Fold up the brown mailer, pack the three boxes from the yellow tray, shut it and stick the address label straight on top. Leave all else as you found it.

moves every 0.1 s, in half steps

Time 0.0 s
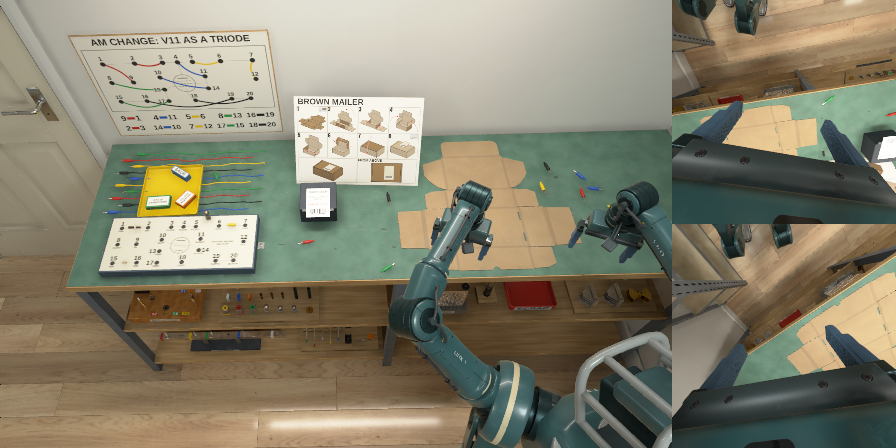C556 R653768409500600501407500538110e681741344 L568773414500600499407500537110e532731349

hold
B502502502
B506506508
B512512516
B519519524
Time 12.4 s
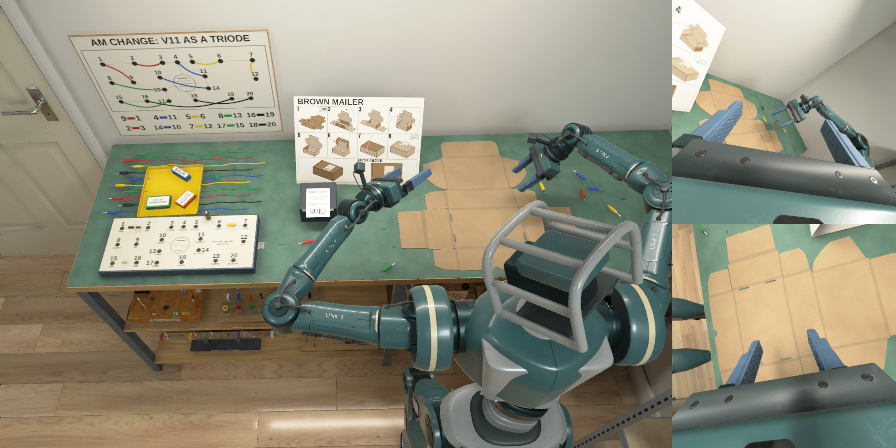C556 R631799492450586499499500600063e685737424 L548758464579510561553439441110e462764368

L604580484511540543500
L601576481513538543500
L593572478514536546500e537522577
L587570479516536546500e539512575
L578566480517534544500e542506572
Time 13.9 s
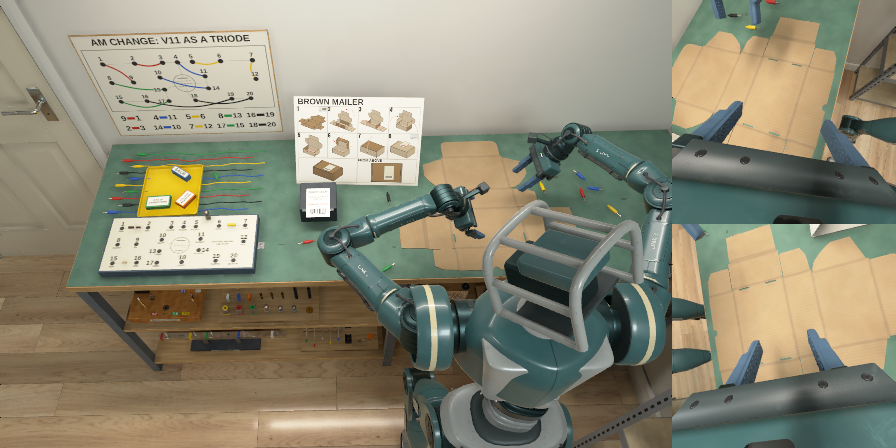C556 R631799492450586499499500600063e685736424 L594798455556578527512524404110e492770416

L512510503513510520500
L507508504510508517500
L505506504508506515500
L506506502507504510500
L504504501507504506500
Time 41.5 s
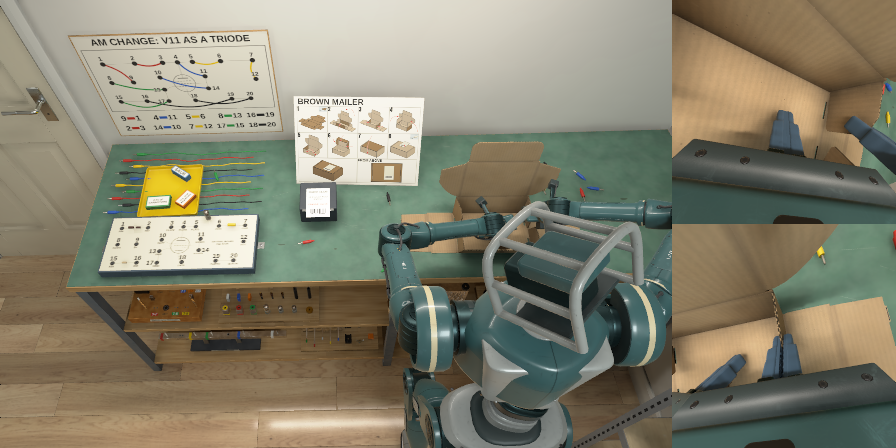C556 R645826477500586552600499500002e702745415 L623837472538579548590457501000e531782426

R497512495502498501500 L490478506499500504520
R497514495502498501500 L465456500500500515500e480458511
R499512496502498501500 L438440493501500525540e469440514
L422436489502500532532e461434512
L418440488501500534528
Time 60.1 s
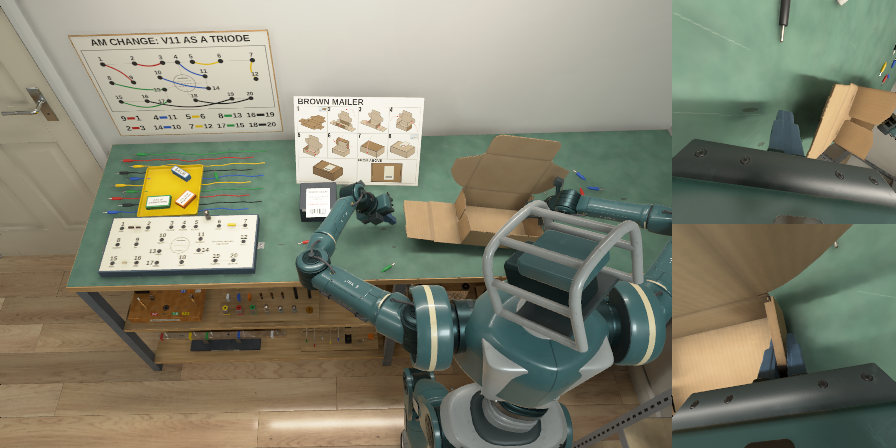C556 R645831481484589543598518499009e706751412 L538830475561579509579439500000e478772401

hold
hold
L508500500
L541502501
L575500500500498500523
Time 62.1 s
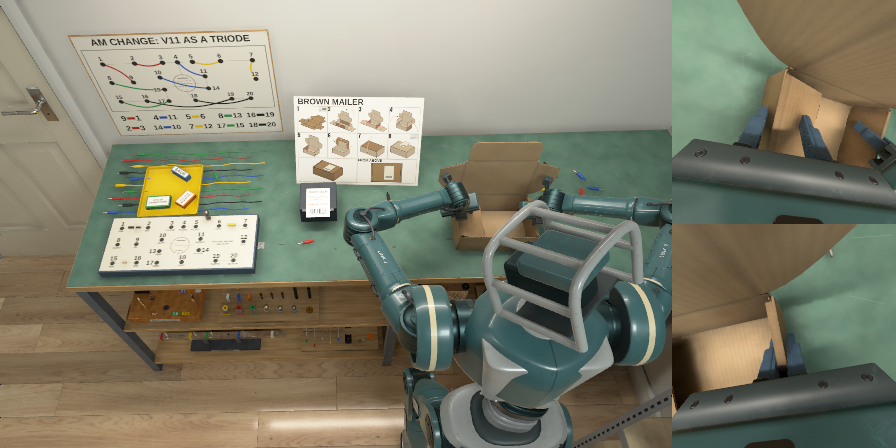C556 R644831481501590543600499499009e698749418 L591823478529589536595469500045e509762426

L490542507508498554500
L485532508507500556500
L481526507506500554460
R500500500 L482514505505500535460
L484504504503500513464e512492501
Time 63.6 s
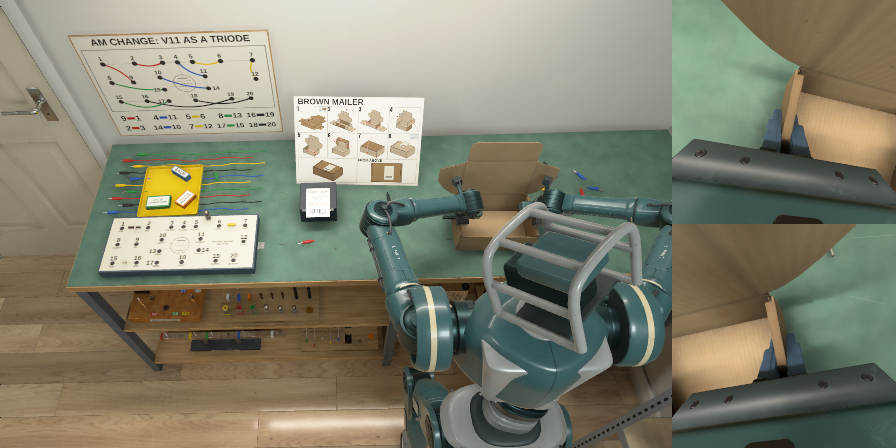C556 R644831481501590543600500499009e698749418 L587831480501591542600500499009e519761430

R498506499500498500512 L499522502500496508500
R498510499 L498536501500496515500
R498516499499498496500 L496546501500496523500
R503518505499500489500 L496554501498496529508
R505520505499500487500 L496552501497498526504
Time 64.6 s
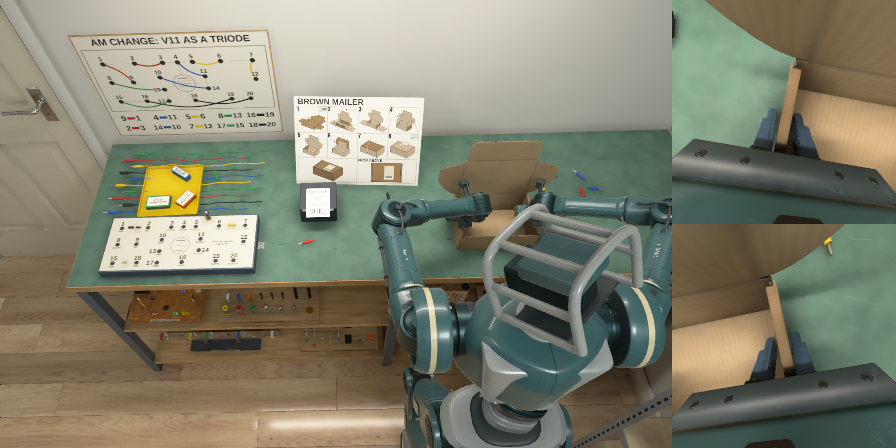C556 R645834481511590542599488500022e694750421 L586835480487590541599515499020e527762431

R498520506502502499500 L499540502502498501500
L499542502504498499500
hold
hold
L498538506510498501500
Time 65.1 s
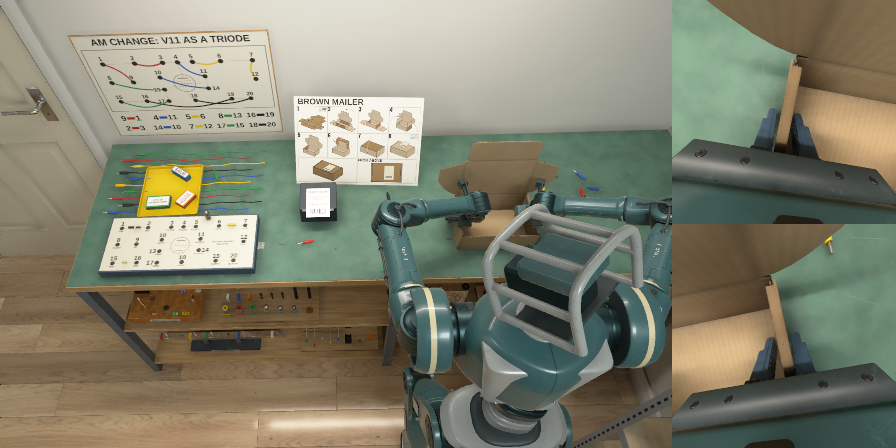C556 R645834480511591541599488500022e694750422 L586836479488592538599513499021e527762431

hold
hold
R497500510505500505504 L501506504510496493504
R497480510504500514500 L506476502511494484500
R501442498505500512500 L505442495513494485500
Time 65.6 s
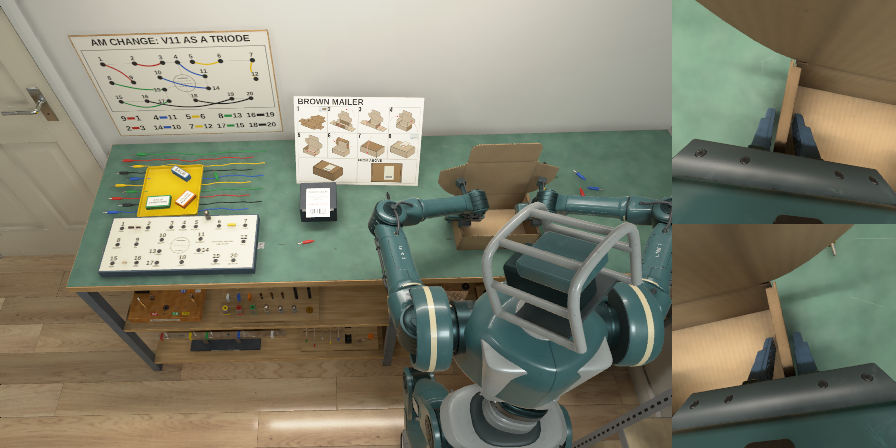C556 R644833482506591541600493501026e696750420 L587834479493592538600507501025e524762430

R503408480504500509500e536454467 L502414484511498491500
R507398469502500507500e538452461 L494410476506500493500
R512410466500496506500e542458454 L484418477502502492500
R514436471504478507500 L446436477495510496500
R514458479506458508503 L408452478492520500500
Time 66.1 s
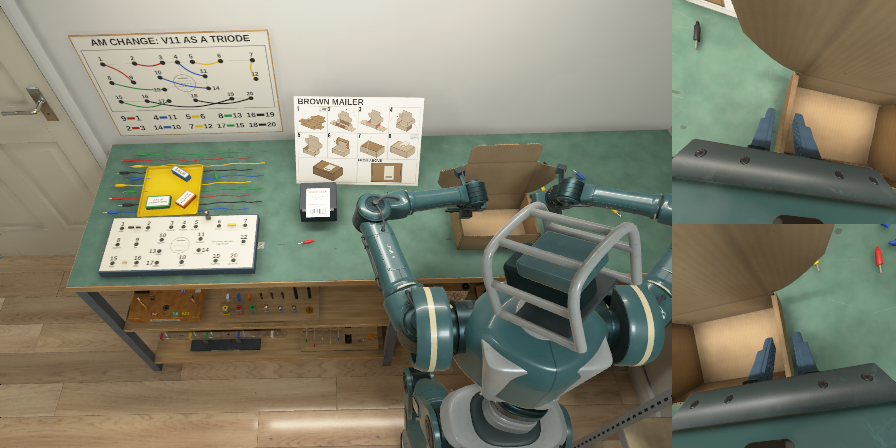C556 R646810474496590543600501507026e707740409 L582813474500591541600501499025e511751427

R516472480508446508500 L382468484489524503500e388474446
R519472478508444508500 L374478492489524503500
R524470474508442508500 L373488500489522503500
R525466472508442508500 L375494511491522504510
R525466472508442508500 L376496528491524504500
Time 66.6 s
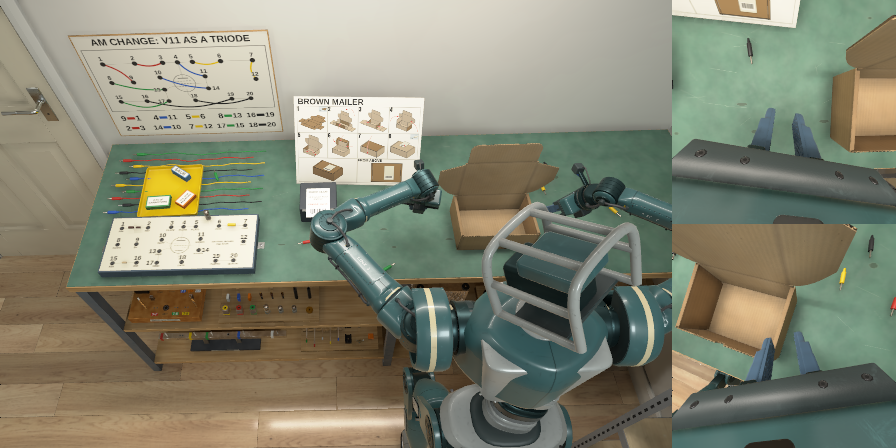C556 R652802468467585541583505555029e720745391 L550807473506595532597502478028e486749412

R525468472508442508503 L379498541489526503516
R525468472508442508500 L381498548489526503500
R525468472509444507500 L385498549488524505509
R525466472509442507500 L382496552490524506500e502496501
R523466471508442508500e502498492 L388498550491524504504
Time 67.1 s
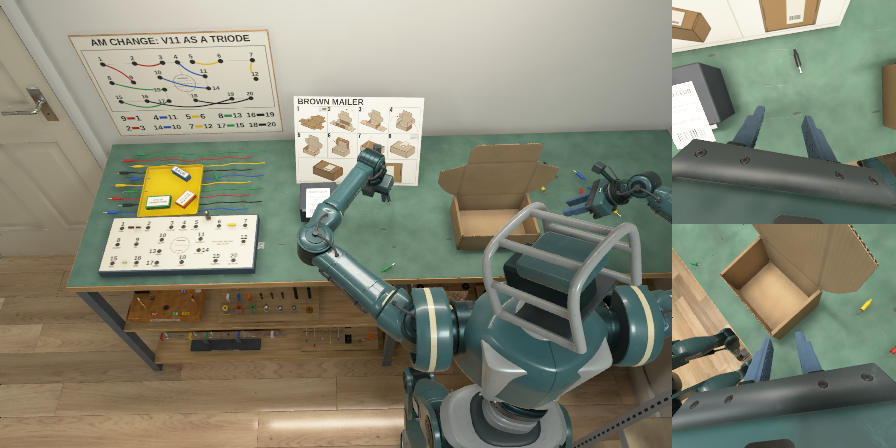C556 R658793460444580524544504590032e725749381 L518807485509598520590501456053e480750406

R523466471508442508500 L410498541493520502500
R522466473508444508503 L434500527495514503500
R519476476506454508500 L465502515497508503500
R513482483505466505500
R507490491 L499500502
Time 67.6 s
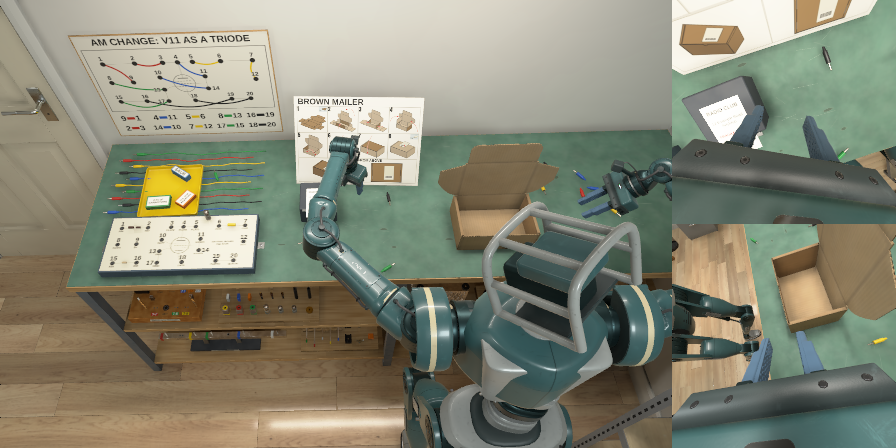C556 R664785454433574501501499600035e725749382 L503806491510598514584500446056e483750409

R502498499500494500500
hold
hold
hold
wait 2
B500502500
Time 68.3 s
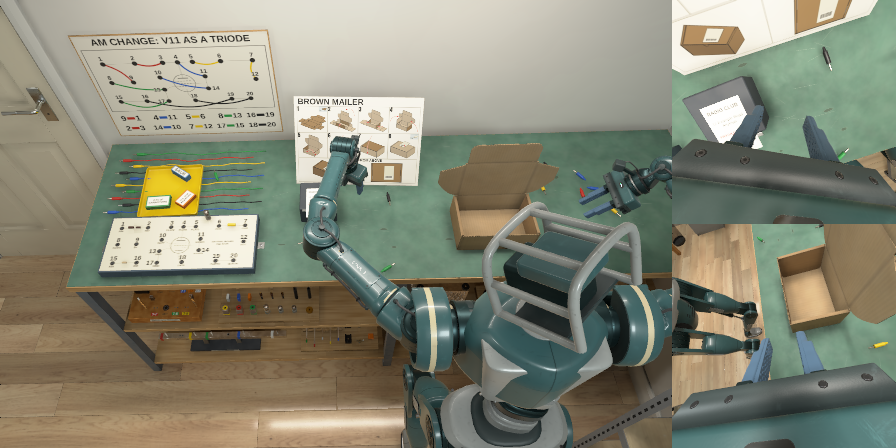C556 R664784453433574500499499600035e724749383 L503806491509598515584500446056e483750409

B500505500
B500507500
B501510500
B501512500
B501515500
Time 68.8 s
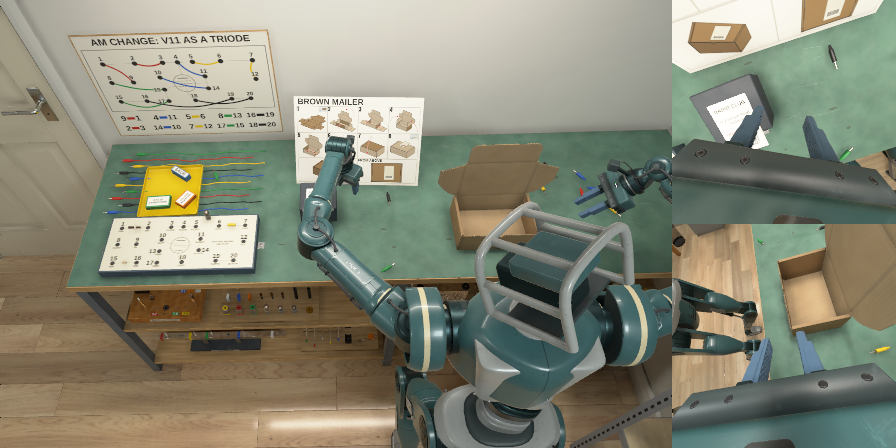C556 R660785454433574500499499600035e720748383 L499806492509598515584500446056e479750410

B501517500
B502519500
B502521500
R500500500 B502524500
B502526500
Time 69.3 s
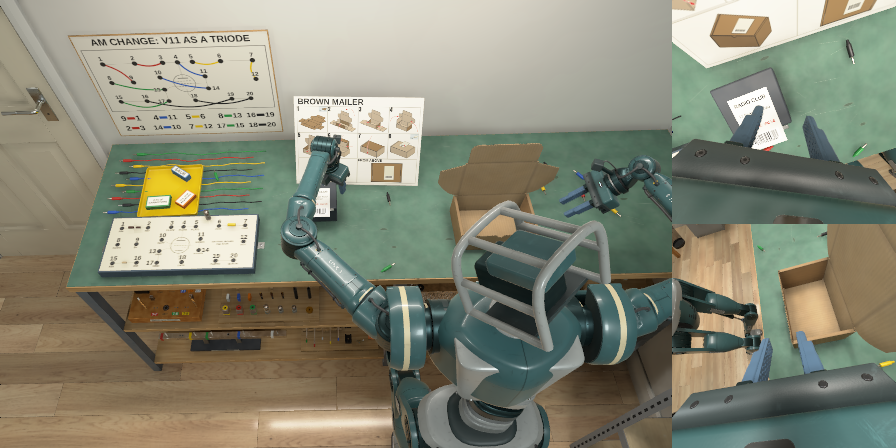C556 R649785454433574500499500600035e710749384 L489806492509598515584500446056e468750410

B502528500
B502529500
B503531500
B503532500
B503534499
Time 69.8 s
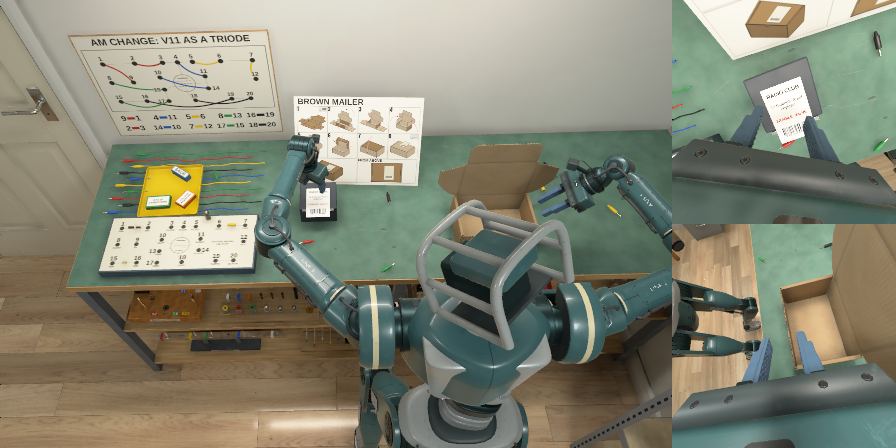C556 R633784455433574500499499600035e694748385 L473806493509598515584500446056e452750411

B503536499
B503537500
B503538500
B503539500
B503539500
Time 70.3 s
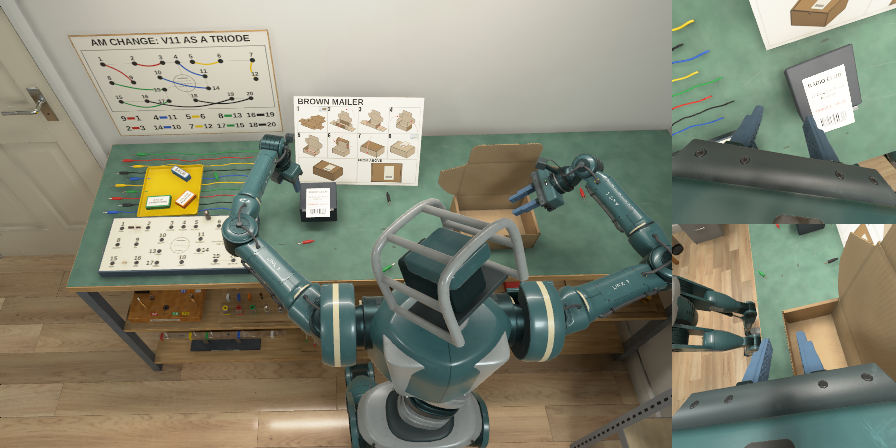C556 R613784456433574500499499600035e674749386 L453806495509598515584500446056e433750413

B503540500
B503541500
B503541500
B503541500
B503541500
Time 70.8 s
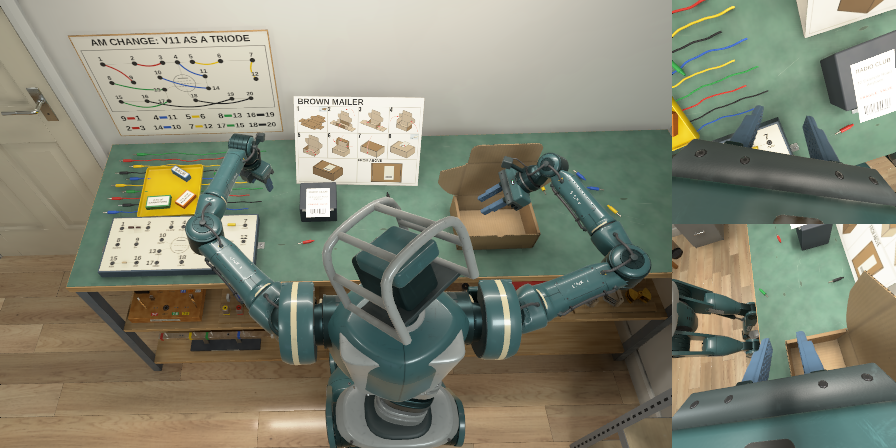C556 R592784458433574500499499600035e652749387 L431806496509598515584500446056e411750414

B504541500
B504541500
B503540500
B503539500
B503539500
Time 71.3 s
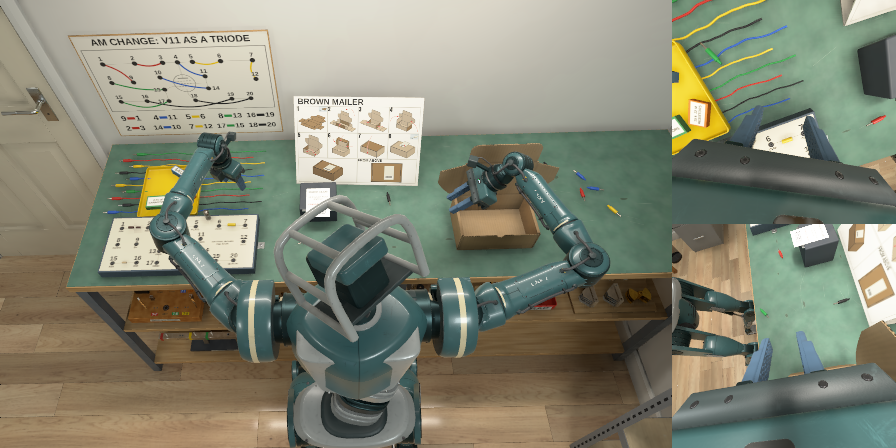C556 R570784459433574500499499600035e631749388 L410806497509598515584500446056e389750415

B503538500
B503537499
B503536499
B503535500
B502533500
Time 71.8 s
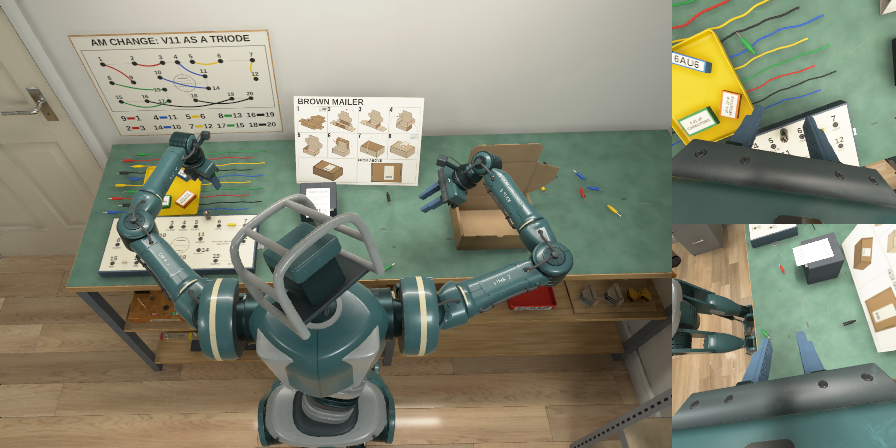C556 R551784460433574500499499600035e611749389 L390806499509598515584500446056e370750417

B502531500
B502530500
B503528500
B503526500
B502524500
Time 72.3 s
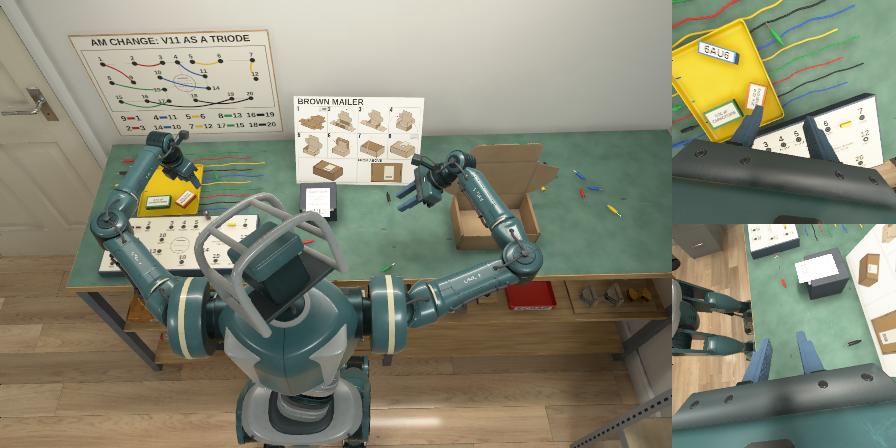C556 R535784461433574500499499600035e596748390 L375806500509598515584500446056e354750418

B501522500
B501520500
B502517500
B502515500
B501513500
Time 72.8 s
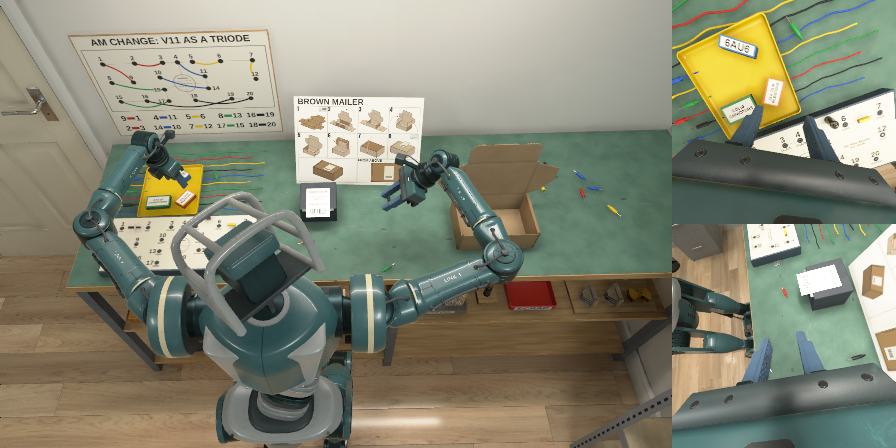C556 R525784462433574500499499600035e585748391 L365806501509598515584500446056e344750419

B500511500
B500508500
B501505500
hold
hold
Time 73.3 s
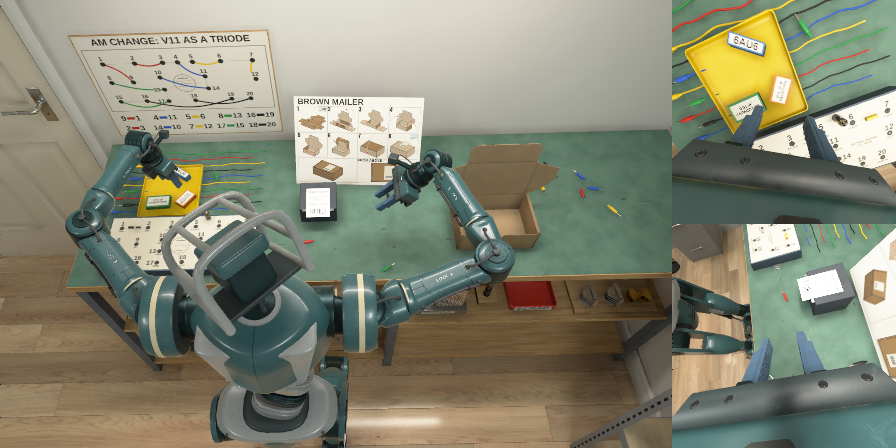C556 R521784462433574500499499600035e582748391 L361806501509598515584500446056e340750419

hold
hold
hold
L500538506
L498578514500502500500
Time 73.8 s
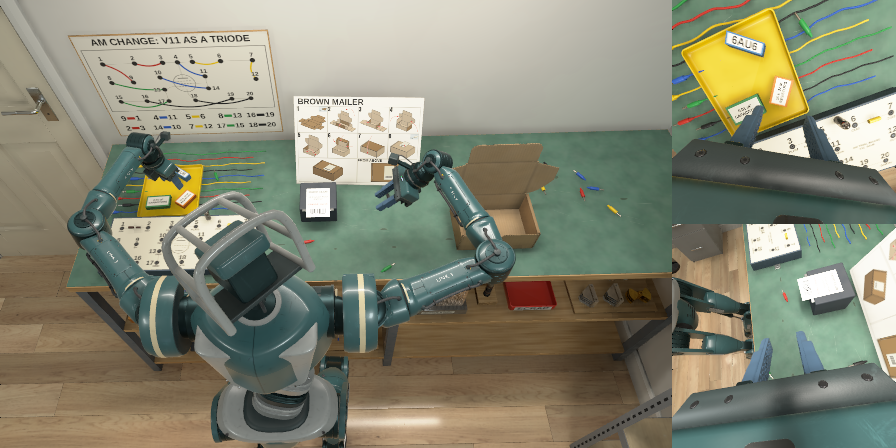C556 R521784462433574500499499600035e582748391 L361811501510598515584500446056e341751419

L498598516
L498590516500502500500
L501570513
L502552509
L502544507
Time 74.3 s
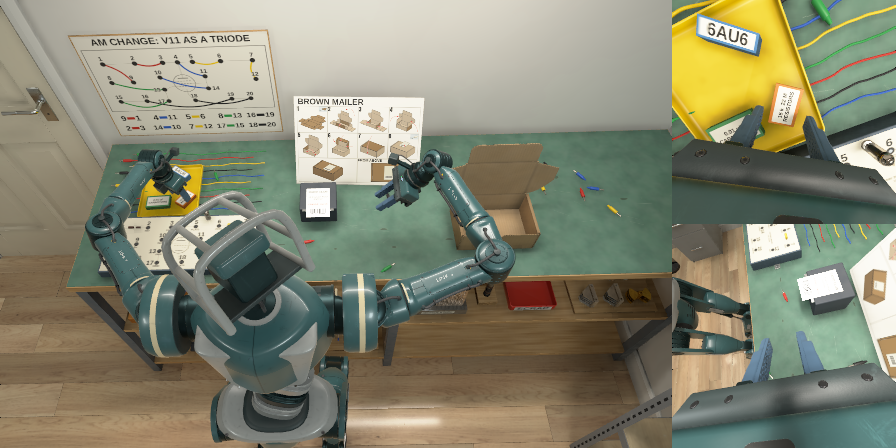C556 R521784462433574500499499600035e582748391 L361831505510598514583499445056e346761424

L503540505
L503534505
L501522504501500502479
L501512502
L500502500500500500500
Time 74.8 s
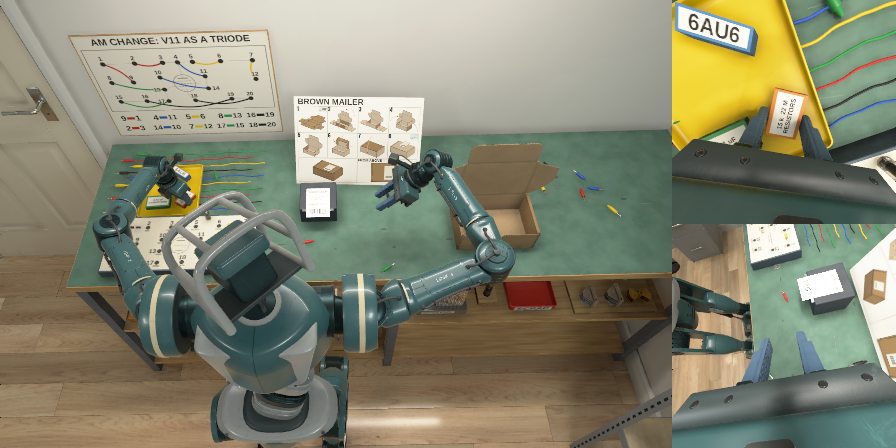C556 R521784462433574500499499600035e582749391 L362837506509598515583501445042e348765425

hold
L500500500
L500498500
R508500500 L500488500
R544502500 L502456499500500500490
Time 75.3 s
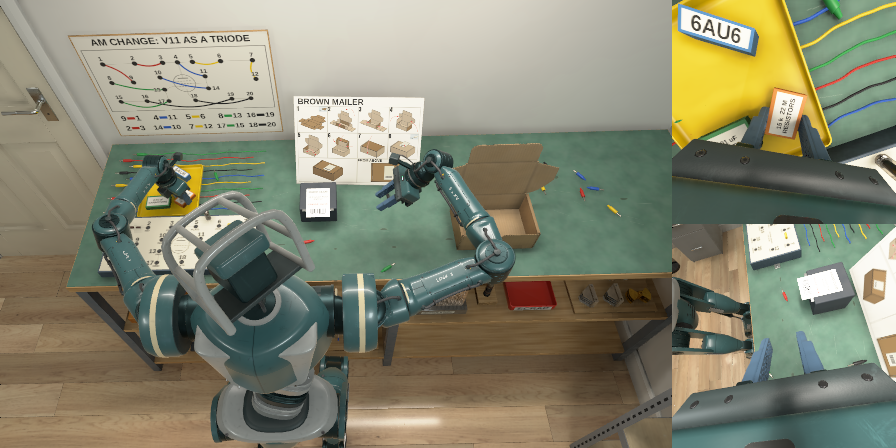C556 R522784462433574500499499600035e582749391 L362836506510598514583500445041e348764425

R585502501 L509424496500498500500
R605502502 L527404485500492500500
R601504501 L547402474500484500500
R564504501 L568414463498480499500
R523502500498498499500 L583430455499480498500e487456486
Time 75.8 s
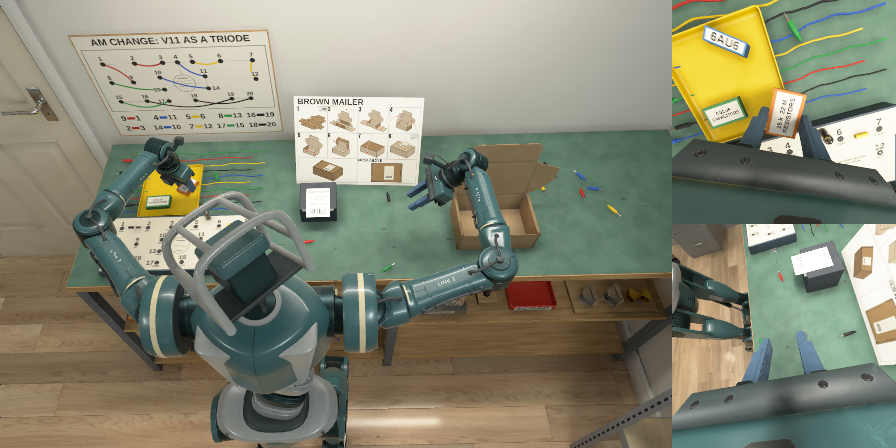C556 R544785462433574500499499600035e583750388 L371814501508598516589501453042e342753421

L596458448499476498500
R498500499 L606482440498470499500
L610496440498470499500
L608500439498474499500
L610502440498474499500
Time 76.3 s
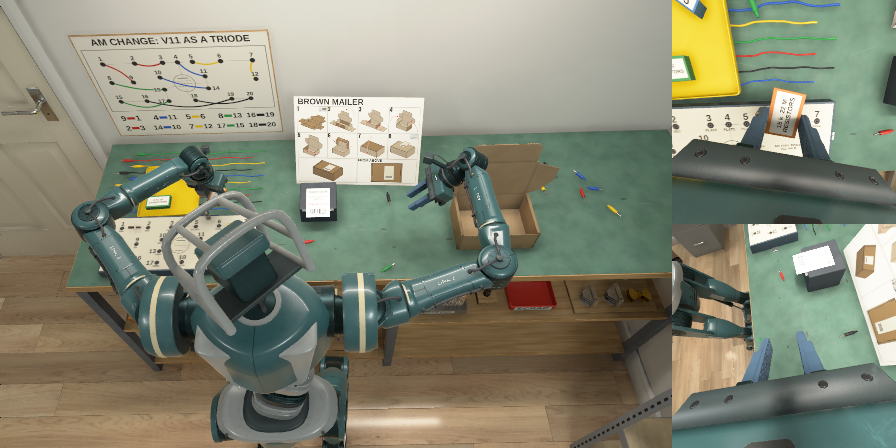C556 R544785462433574499498500600035e583750388 L401808484503599517598501478041e344747422

L610500440500474500500
L608500441501474498500e549482532
L606500440499476498500
L586500451498480499500
L562500465498486499500
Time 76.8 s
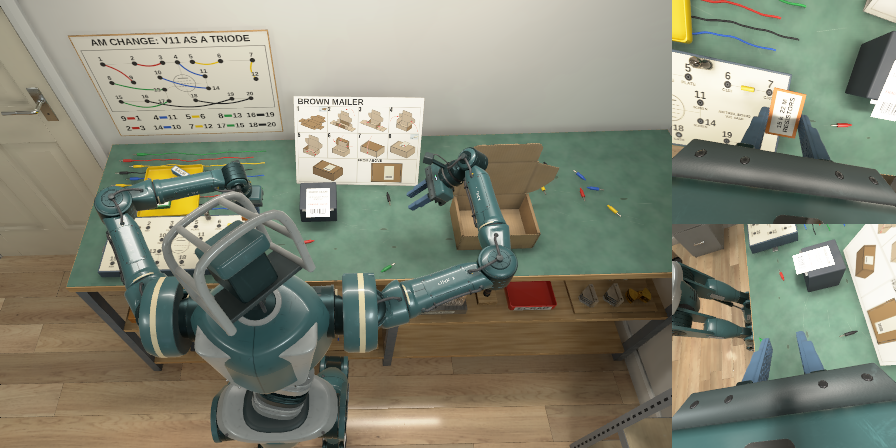C556 R544785462433574499498500600035e583750388 L427808469499598517600501499041e357744430

L532500482
hold
L500500500500498500500
hold
L500500500500500500500
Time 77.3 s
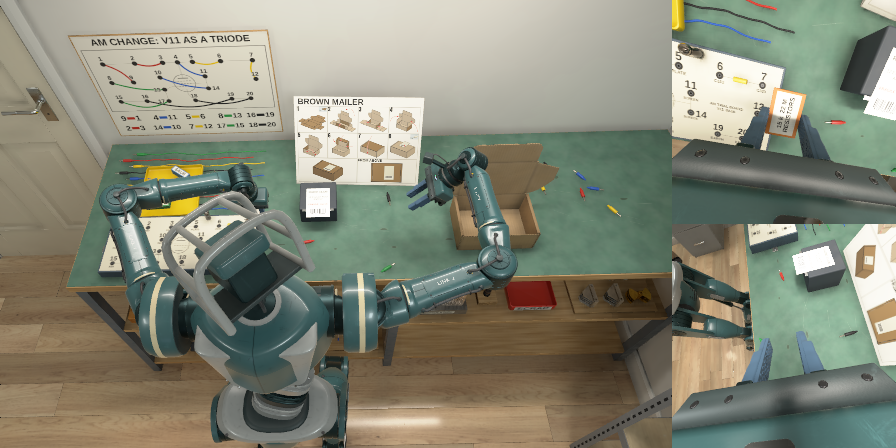C556 R544785463433574499498500600035e583750388 L429808468499599517600500501041e360743432

hold
B500498500
B500496500
B500493500
B500490500
B500487500
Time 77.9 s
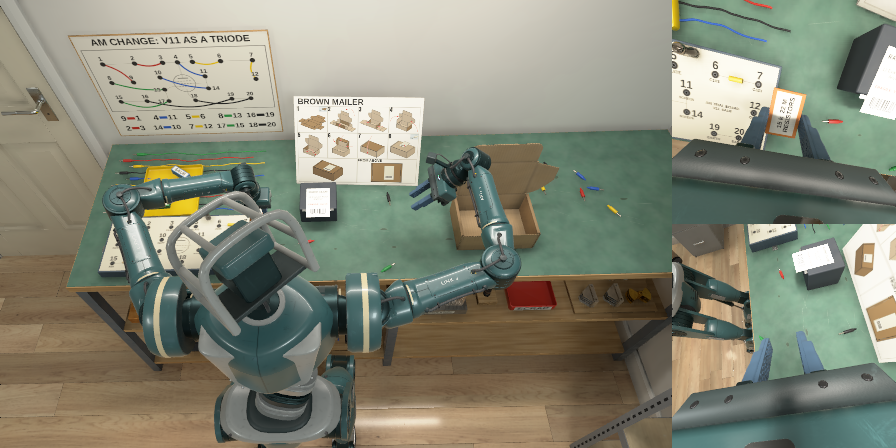C556 R547785463433574499498500600035e586750388 L432808468500599517600500501041e362744432

B500484500
B500481500
B500479500
B500477500
B500474501
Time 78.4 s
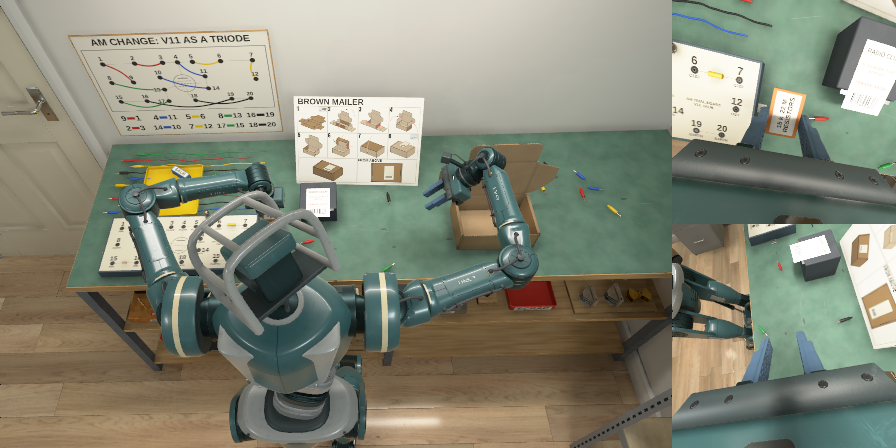C556 R557785463433574499498500600035e596750389 L442808468500599517600500501041e373744432

B500472501
B500470500
B500468500
B500466500
B500464500
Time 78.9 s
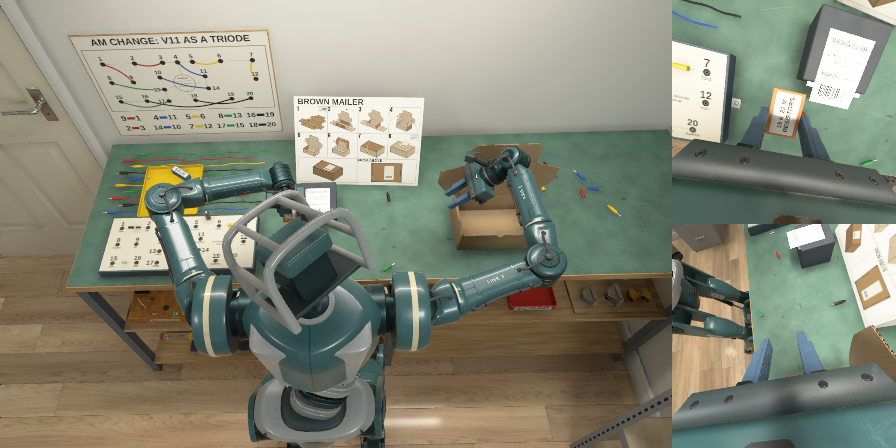C556 R573785463433574499498500600035e612750389 L458808468500599517600500501041e389744432

B500463500
B500462501
B500461501
B500460500
B500460500
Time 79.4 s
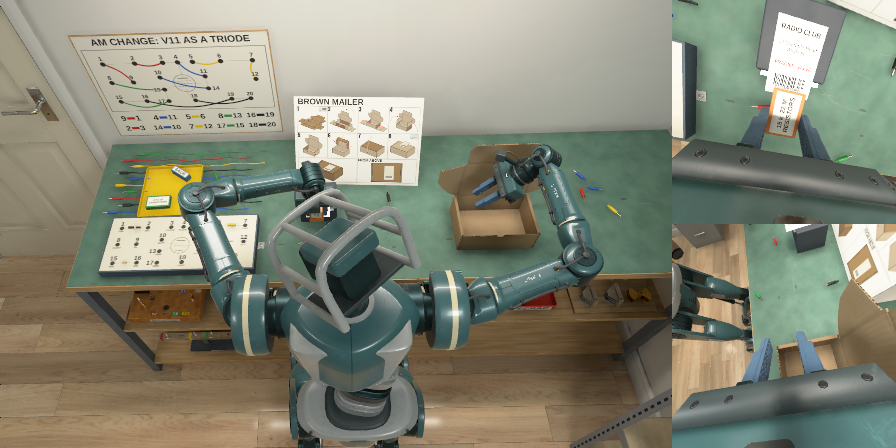C556 R591785464433574499498500600035e632750390 L476808469500599517600500502041e409744432

B500459500
B500459500
B500460500
B500461501
B499460501
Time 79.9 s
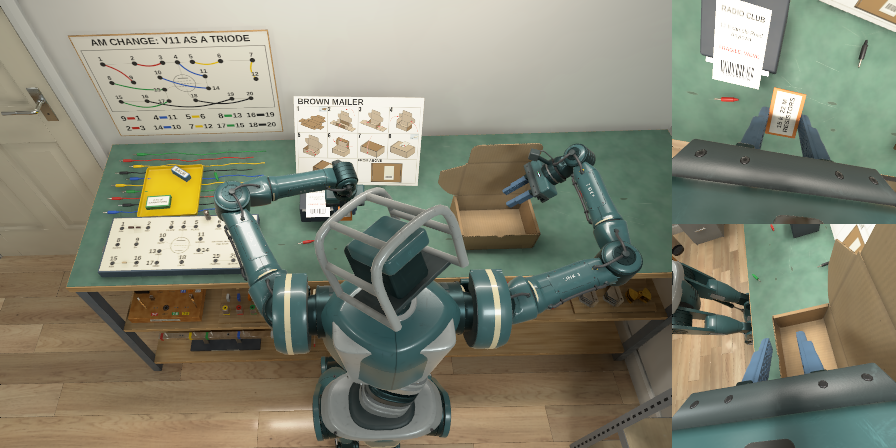C556 R615785464433574498498500600035e654750390 L500808469499599517600500502041e431744433

B499461500
B500462500
B500463500
B500465500
B500466500
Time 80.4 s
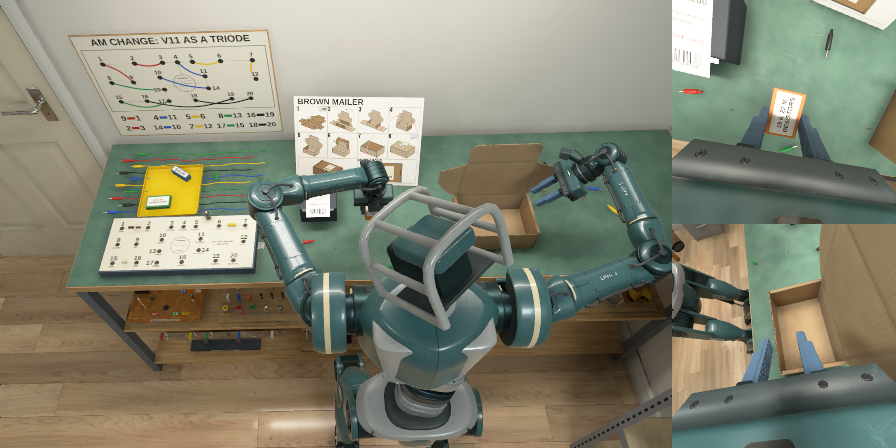C556 R633785464433574498498500600035e674750390 L518808469499599517600500502041e451744433

B500469500
B500470501
B500472501
B500474500
B500477500
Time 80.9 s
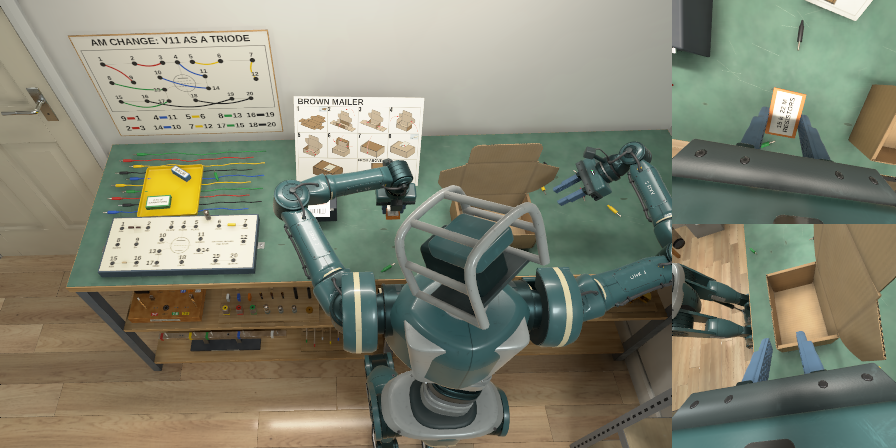C556 R650785465433574498498500600035e690750391 L535808470499599517600500502041e466744433

B500480500
B500483500
B500485500
B500488500
B500491500
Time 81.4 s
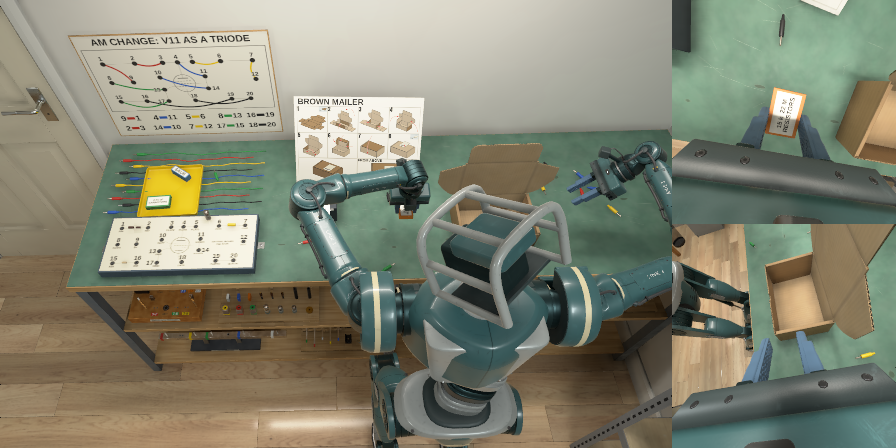C556 R659785465433574498498500600035e698750391 L544808470499599517600500502041e475744433

B500494500
B500496500
hold
hold
hold
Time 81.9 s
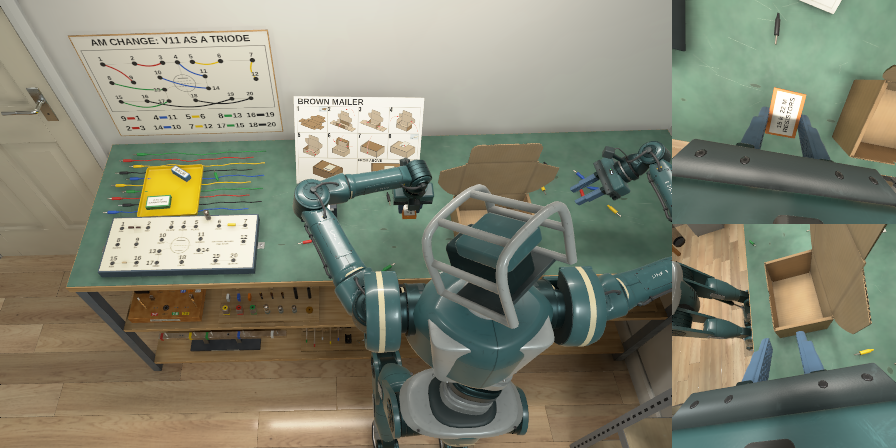C556 R661785465433574498498500600035e700750391 L546808470499599517600500502041e477744433

L552504500
L606510501
L633512500
L631510499
L629506499
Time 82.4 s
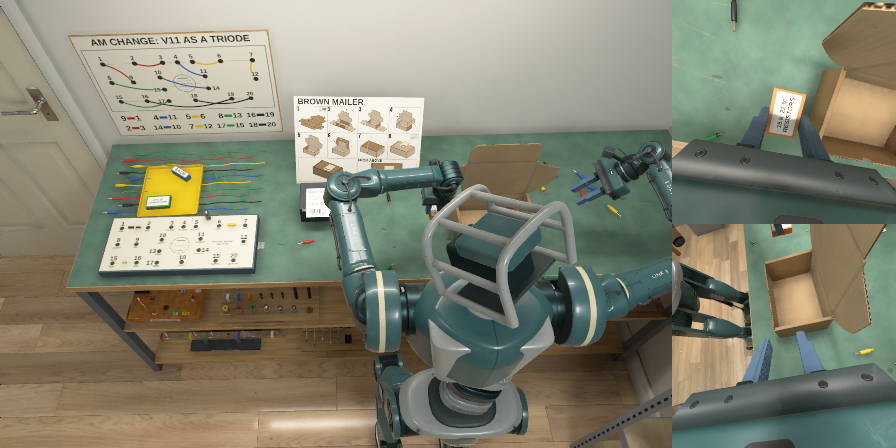C556 R661785465433574498498500600035e700750391 L570810470499599517600501502041e499745441

L628508503
L622520503
L610536502
L574560502
L537580502
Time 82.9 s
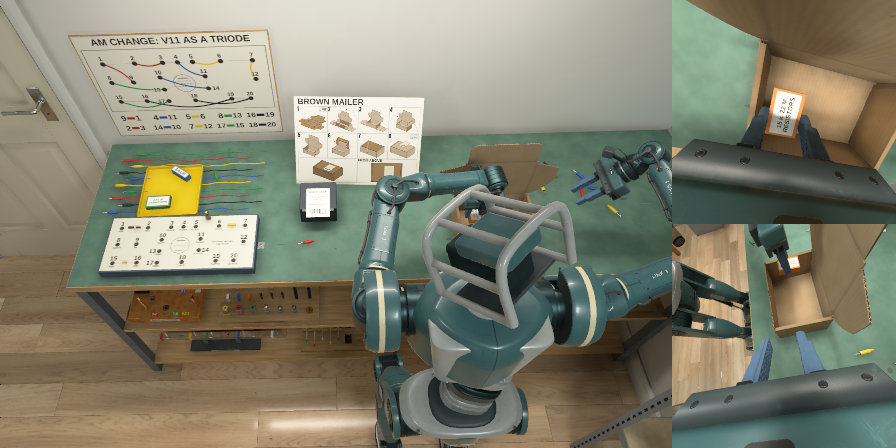C556 R661785465433574498498500600035e700750391 L598816470499599517600501502041e528752441

L512584503
L501574502
L499556502
L500538500
L500524500
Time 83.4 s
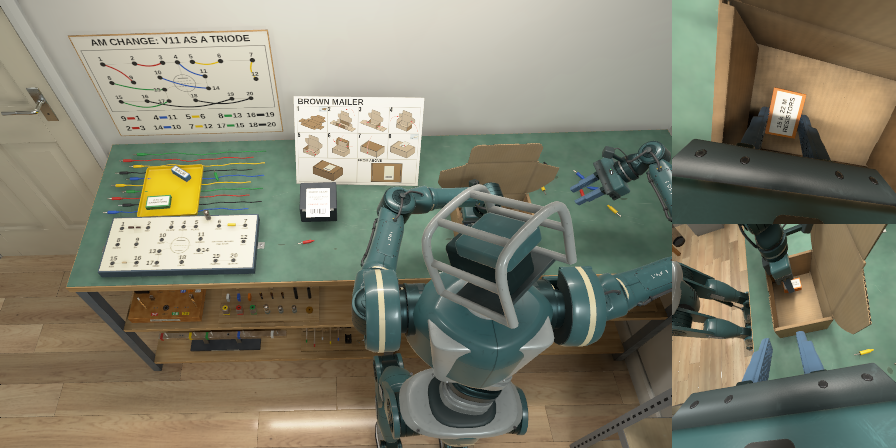C556 R661785465433574498498500600035e700750391 L601835471500599517600500502041e531762440

L500516500500498500511
hold
L499506502500500500500
L500500500
hold
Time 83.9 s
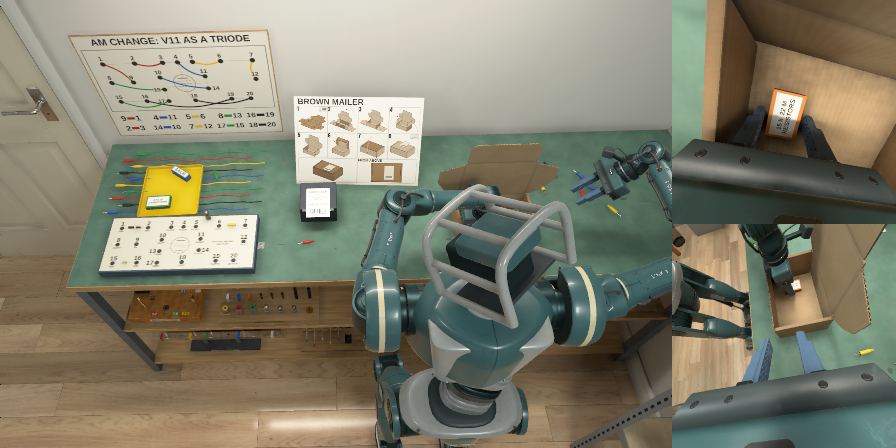C556 R661785465433574498498500600035e700750391 L601837471500598518600500502052e531763440

hold
hold
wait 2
L499444496
L496390491
L476374489
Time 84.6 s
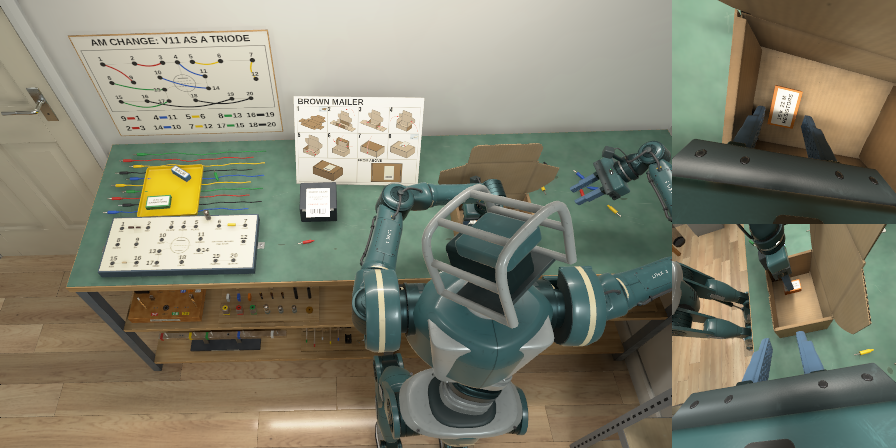C556 R661785465433574498498500600035e700750391 L600826470500598518600500502052e529756441

L447396489
L410432496e405448507
L380468500e379466501
L365490502500500500500e369482492
L363494501
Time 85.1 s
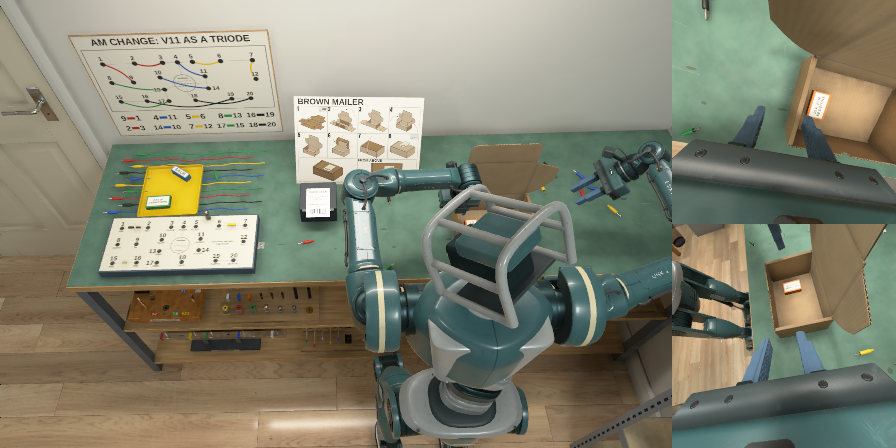C556 R661785465433574498498500600035e700750391 L576810469500598518600499502052e503745441

L362494503502500501500
L362494505504498501500
L362496509504498501500
L365496516504498501508
L365498522506498502500e403500438
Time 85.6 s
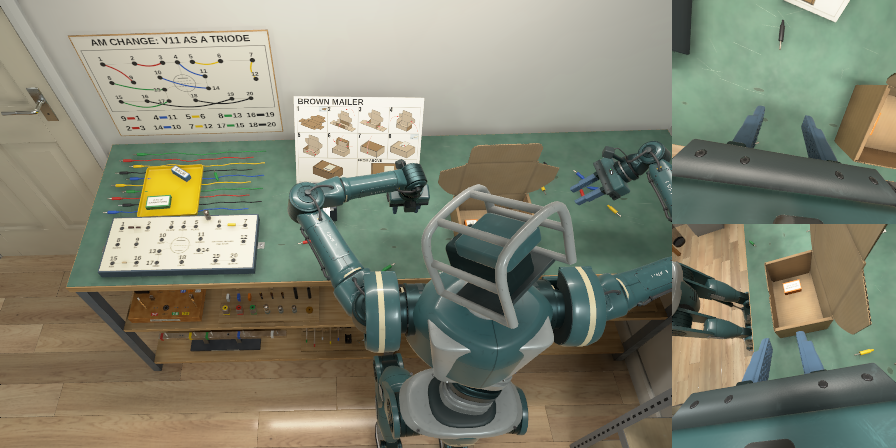C556 R661785465433574498498500600035e700750391 L540809471500598522600499503057e471745430

L365500529508498502508e413500434
L369500530508498502500
L369498530508498502505
L367498531506498502500
L367500531506498502505
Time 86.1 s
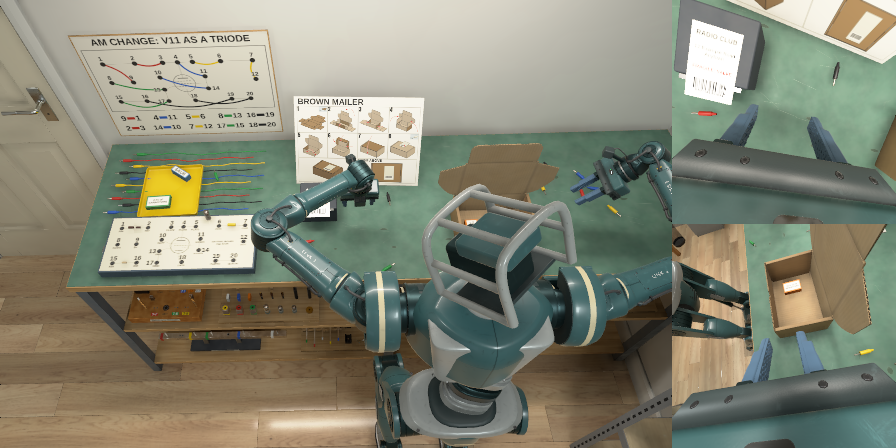C556 R661785465433574498498500600035e700750391 L508808478499596528600500505070e451747412

L369500532506498502500
L369498532508498502506e468506450
L369498532508498500500
L369498532506498500505
L367500529506496502500
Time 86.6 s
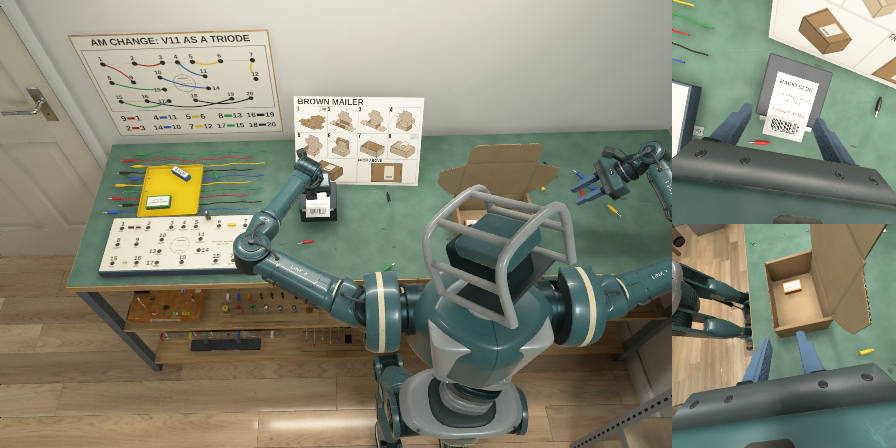C556 R661785465433574498498500600035e700751391 L474808486499594533600499506085e443750399

L372498528508498502503
L398498523506498502500
L424498518504498501500
L462500510
hold
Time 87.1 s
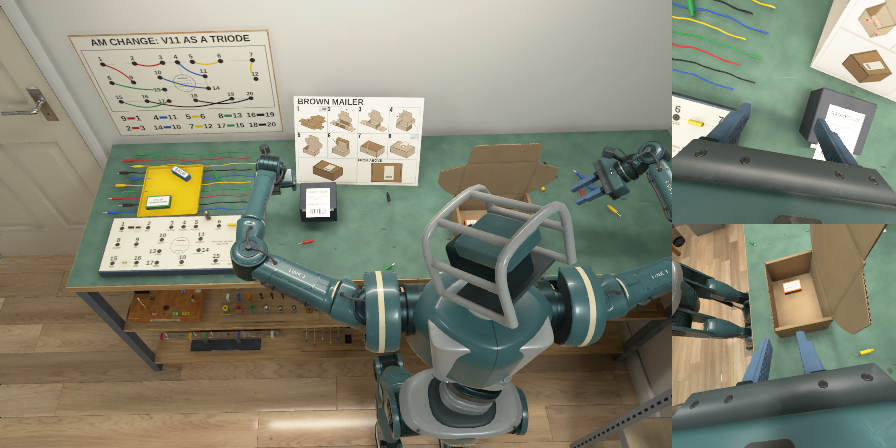C556 R661785465433574498498500600035e700751391 L446808493498593537600499508089e442752397

hold
hold
hold
B500503500
B500506500
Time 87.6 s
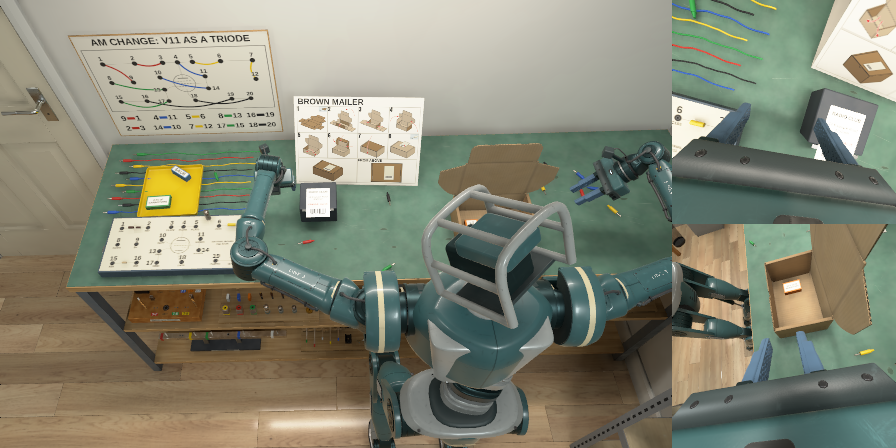C556 R661785465433574498498500600035e700751391 L446808493497593537600500508089e441752397

L498500501 B500510500
B500513500
B500516500
B500519500
B500521500
